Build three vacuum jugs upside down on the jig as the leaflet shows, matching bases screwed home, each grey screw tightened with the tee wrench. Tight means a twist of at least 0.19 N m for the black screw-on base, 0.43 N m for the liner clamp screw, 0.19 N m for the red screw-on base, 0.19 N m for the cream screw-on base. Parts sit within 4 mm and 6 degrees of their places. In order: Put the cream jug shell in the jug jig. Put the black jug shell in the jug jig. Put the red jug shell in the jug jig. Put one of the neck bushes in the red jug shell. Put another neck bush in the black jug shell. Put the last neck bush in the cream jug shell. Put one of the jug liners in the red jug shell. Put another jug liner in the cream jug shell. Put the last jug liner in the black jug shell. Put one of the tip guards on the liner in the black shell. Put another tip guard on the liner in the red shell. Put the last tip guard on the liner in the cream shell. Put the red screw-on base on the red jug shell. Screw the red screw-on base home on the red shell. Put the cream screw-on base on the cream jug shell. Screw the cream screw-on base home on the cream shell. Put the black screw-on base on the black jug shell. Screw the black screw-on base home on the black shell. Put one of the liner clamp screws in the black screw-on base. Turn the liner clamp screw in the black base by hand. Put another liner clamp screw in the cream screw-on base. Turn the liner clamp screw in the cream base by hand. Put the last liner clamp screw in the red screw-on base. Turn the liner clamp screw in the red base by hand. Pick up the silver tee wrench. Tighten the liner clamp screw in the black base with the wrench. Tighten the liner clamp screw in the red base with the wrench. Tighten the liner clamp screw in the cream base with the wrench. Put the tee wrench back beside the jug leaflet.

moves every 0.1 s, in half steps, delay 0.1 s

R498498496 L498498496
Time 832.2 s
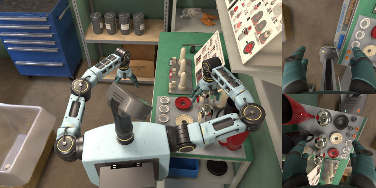C546 R574735468500600500400500492111t519434631i519566631m481566631r481434631e600689396 L467746508500600500600500507112t519566631i519434631m481434631r481566631e421694446

Lt500502499i500498499m500498499r500502499
Lt500510495i500490495m500490495r500510495
Lt500520489i500480489m500480489r500520489
Lt500524484i500475484m500475484r500524484
L497500497t500518487i500480486m500480486r500520486
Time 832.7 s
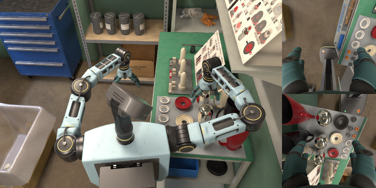C546 R574735468499600500400499492111t519434631i519566631m481566631r481434631e600689396 L467746508500600500600500507112t519580624i519421625m481421625r481579625e421694446

hold
Li500495495m500495495
Lt500501499
hold
B503504497
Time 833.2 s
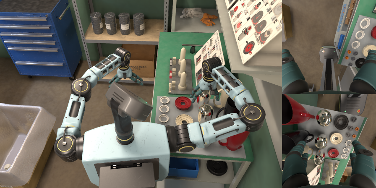C546 R574735468499600500400499492111t519434631i519566631m481566631r481434631e600689396 L467746508500600500600500507112t519594613i519406613m481406613r481594613e422694446

B510515489
B517526480
B520530477
B517524482
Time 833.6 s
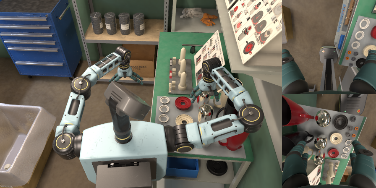C546 R573735468499600500400499495111t519434631i519566631m481566631r481434631e595688396 L467745511499600500600501504112t519594613i519406613m481405613r481595613e418694451

B509513491
B502504496
B499502494
B499504489
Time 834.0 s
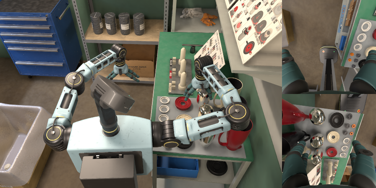C546 R566735470500600499400500499111t519434631i519566631m481566631r481434631e589689396 L462746517500600499600500501112t519594613i519406613m481405613r481595613e414694457

B500508484
B501511480
B501514476
B501516471
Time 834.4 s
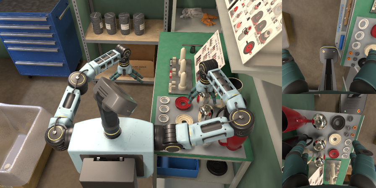C546 R569735464499600500400499503111t519434631i519566631m481566631r481434631e586688390 L467746515500600500600500496112t519594613i519406613m481405613r481595613e415694459

B501518466
B501520462
B501522458
B502525454
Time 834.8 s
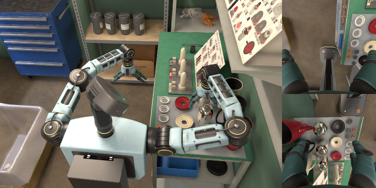C546 R570735454499600500401499513111t519434631i519566631m481566631r481434631e580689379 L474746515500600500599500487112t519594613i519406613m481405613r481595613e416694464

B502527450
B502529446
B502530442
B503532439
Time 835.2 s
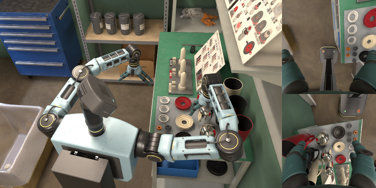C546 R569735439499600500404500527111t519434631i519566631m481566631r481434631e568689363 L482746514500600500596500472112t519594613i519406613m481405613r481595613e418694471

B503534436
B503536432
B503538429
B504539427
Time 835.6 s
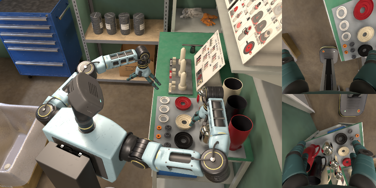C546 R566735419499600500411499545111t519434631i519566631m481566631r481434631e550689345 L495746509500600500589500455112t519594613i519406613m481405613r481595613e424694479

B504540424
B504541422
B504543420
B505544418
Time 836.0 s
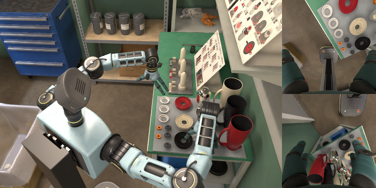C546 R557735398499600500423499564111t519434631i519566631m481566631r481434631e525689329 L507746501500600500577500436112t519594613i519406613m481405613r481595613e431694488

B505544416
B505545415
B504546413
B505547412
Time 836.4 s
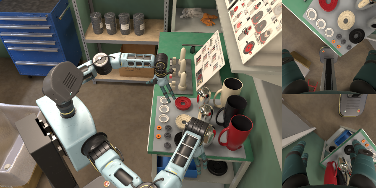C546 R541735377500600500441499581111t519434631i519566631m481566631r481434631e493689318 L519746489500600500559500419112t519594613i519406613m481405613r481595613e442694496

B505547412
B505547412
B505547411
B505547411
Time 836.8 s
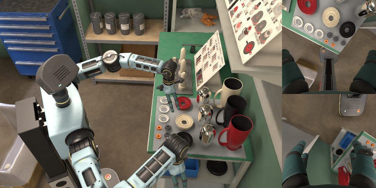C546 R519735360500600501464499593111t519434631i519566631m481566631r481434631e458689315 L527746474500600500535500407112t519594613i519406613m481405613r481595613e455694500

B505547411
B505546412
B505546412
B505546413
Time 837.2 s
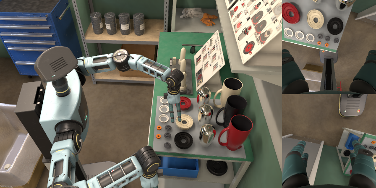C546 R494735349500600501490499599111t519434631i519566631m481566631r481434631e423689322 L531746457500600500510500400112t519594613i519406613m481405613r481595613e468694501

B505546415
B505544417
B504543418
B504542419
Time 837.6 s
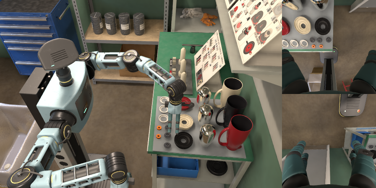C546 R468735345500600501515499599111t519434631i519566631m481566631r481434631e393689337 L531746441500600500484500401112t519594613i519406613m481405613r481595613e481694499

B504542422
B504540424
B504539427
B503537430
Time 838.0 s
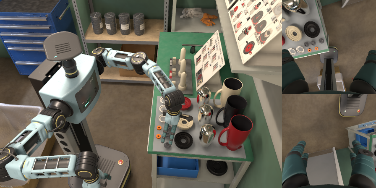C546 R444735347500600501538499593111t519434631i519566631m481566631r481434631e368689357 L527746425500600500462500408112t519594613i519406613m481405613r481595613e492694494

B503536433
B503534436
B503533439
B502531442
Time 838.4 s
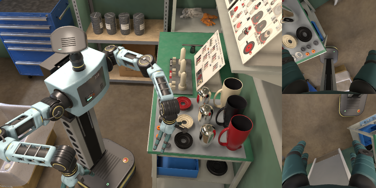C546 R424735354500600501556499583111t519434631i519566631m481566631r481434631e352689379 L521746413500600500444500417112t519594613i519406613m481405613r481595613e501694487

B502528446
B502526450
B502525454
B502523458
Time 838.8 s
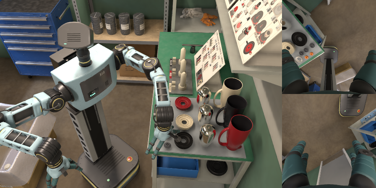C546 R409735362500600500568499573111t519434631i519566631m481566631r481434631e342689398 L515746405500600500431500427112t519594613i519406613m481405613r481595613e507694481

B501520462
B501517467
B501515471
B501513475
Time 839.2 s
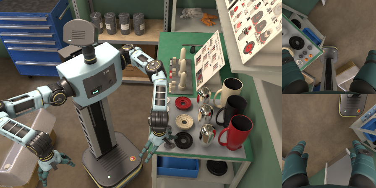C546 R399735369500600500576499565111t519434631i519566631m481566631r481434631e337689413 L509746400500600500423500436112t519594613i519406613m481405613r481595613e510694476

B500511480
B500508485
L501498506 B500506489
B500504493
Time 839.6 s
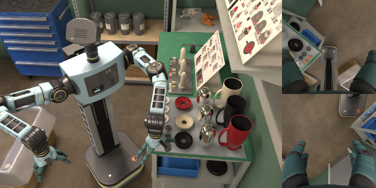C546 R394735374500600501580499560111t519434631i519566631m481566631r481434631e334689421 L506746397500600500419500441112t519594613i519406613m481405613r481595613e512694474

hold
hold
hold
R499496504
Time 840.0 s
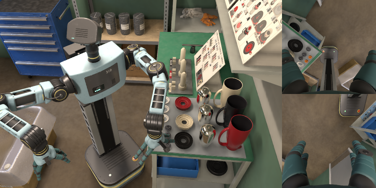C546 R393735374500600501581499559111t519434631i519566631m481566631r481434631e334689423 L505746397500600500419500442112t519594613i519406613m481405613r481595613e512694473

R501490506e501490498 L501490506e497494497
R501478506e501478498 L501478506e497482497
R499464504e501462498 L501462506e495466496
R499450504e501450498 L499450504e494454498
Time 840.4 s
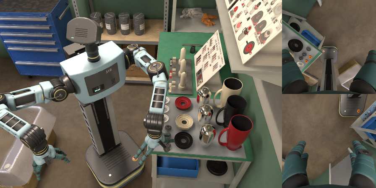C546 R394734375500600501581499559111t519434631i519566631m481566631r481434631e334688423 L505744397500600500419500442112t519594613i519406613m481405613r481595613e512693473

R499436504e503440500 L499436504e493444496
R500430503e504436498 L499432504e493442496
R500434503e504438498 L502434504e493442496
R500440503e503440500 L502440504e494446498
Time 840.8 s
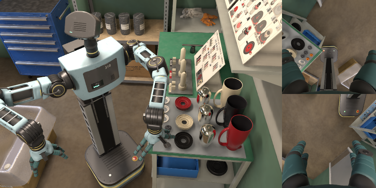C546 R393725374500600500581500559111t519434631i519566631m481566631r481434631e334679423 L505735397500600500419500442112t519594613i519406613m481405613r481595613e512684473

R501444506e501444498 L502446504e495448496
R501442506e501442498 L501442506e495446496
R499442504e501444498 L501444506e495448496
R499446504e501444498 L501446506e495450496
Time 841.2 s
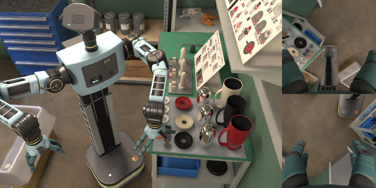C546 R393715374500600501581499559111t519434631i519566631m481566631r481434631e334670423 L505726396500600500419500442112t519594613i519406613m481405613r481595613e512675473

R499446504e501444498 L501446506e495450496
R500444503e501444498 L500444503e495448496
R500442503e501442498 L500442503e495446496
R499440504e501440498 L499440504e495444496
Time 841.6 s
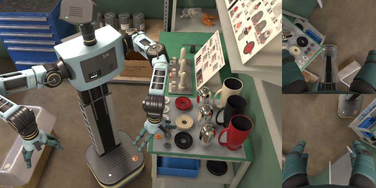C546 R393706374500600500581499559111t519434631i519566631m481566631r481434631e334661423 L505717397500600500419500442112t519594613i519406613m481405613r481595613e512666473

R501440506e501438498 L501440506e495442496
R501438506e501438498 L501440506e494442498
R501440506e501440498 L501442506e494444498
R499448504e501444498 L501448506e495448496
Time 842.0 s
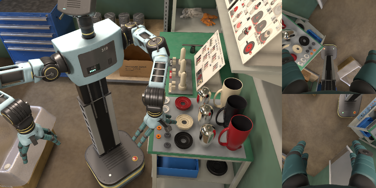C546 R393697374500600500581499559111t519434631i519566631m481566631r481434631e334651423 L505708396500600500419500442112t519594613i519406613m481405613r481595613e512657473

R499458504e500452497 L501458506e498454496
R499474504 L501474506
hold
hold
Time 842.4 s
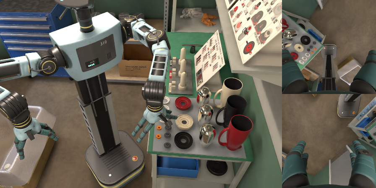C546 R393690374500600501581499559111t519434631i519566631m481566631r481434631e334644423 L505700397500600500419500442112t519594613i519406613m481405613r481595613e512649473

L500496503
hold
hold
hold
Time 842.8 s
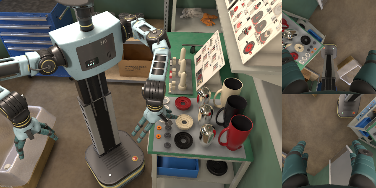C546 R393690374500600501581499559111t519434631i519566631m481566631r481434631e334643423 L506700396500600500419500442112t519594613i519406613m481405613r481595613e512648473

hold
L498504506500502503500
L491518508501504506500
L482536509500508513500e511530499
L471556513499512520500e523550503
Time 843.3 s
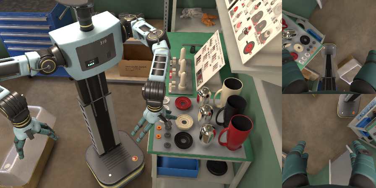C546 R393689374500600501581499559111t519434631i519566631m481566631r481434631e334643423 L505702397498600501418499443112t519594613i519406613m481405613r481595613e512649473

L462574515498516527500e527572504
L456586518495518535500e535588511
L454592521490518541500e539604519
L458594522484516544500e540620533
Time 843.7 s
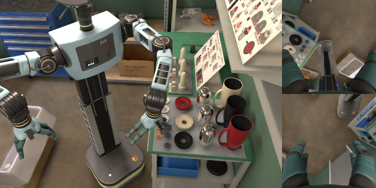C546 R393689374500600501581499559111t519434631i519566631m481566631r481434631e334643422 L498714398483599500414486450112t519594613i519405613m481405613r481595613e517658474

L470590524479510547500e539634550
L488586527472504547500e535646568
L519582531466494542500e531650585
L555580537462484533500e523650607
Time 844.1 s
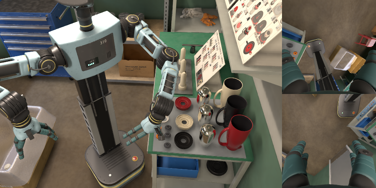C546 R393689374500600501581499559111t519434631i519566631m481566631r481434631e334643423 L492728401459591491419459459112t519594613i519405613m481405613r481595613e524679481

L594582549461472522500e515642626
L633586568463462511500e505630644
L667588593465456495500e495614660
L695588622473452480500e488594669
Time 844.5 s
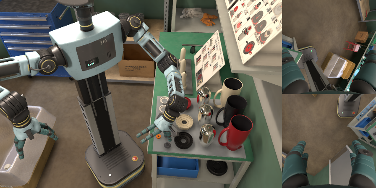C546 R393689374500600501581499559111t519434631i519566631m481566631r481434631e334643422 L507741408451580466431440459112t519594613i519405613m481405613r481595613e527702500

R499498504 L710580650480450465500e482570672
L717568674490452453500e479546670
L712548693497458443500e477524663
L699524698505466437500e477504650
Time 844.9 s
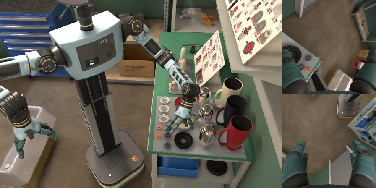C546 R394689375500600501581499559111t519434631i519566631m481566631r481434631e334643422 L541754431478581446433447447112t519594613i519405613m481405613r481595613e525715528

L678500693511472434500e479490636
L653478679515478435500e483478618
L627464657518484440500e485472599
L602456631518490447500e489470579
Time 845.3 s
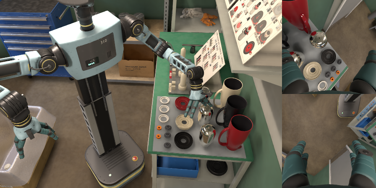C546 R394689375500600501581499559111t519434631i519566631m481566631r481434631e334643422 L571754462516585449429474435112t519594613i519405613m481405613r481595613e522715552

L577456602517494457500e493472559
L554462573513496469500
L533474545509498479500
hold
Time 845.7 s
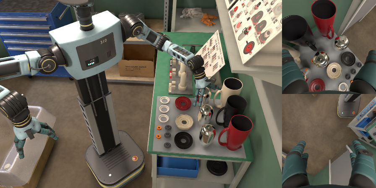C546 R394689375500600501581499559111t519434631i519566631m481566631r481434631e334643422 L584747478537583457428497431112t519594613i519405613m481405613r481595613e520710563

L505494509
hold
hold
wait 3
L499498502
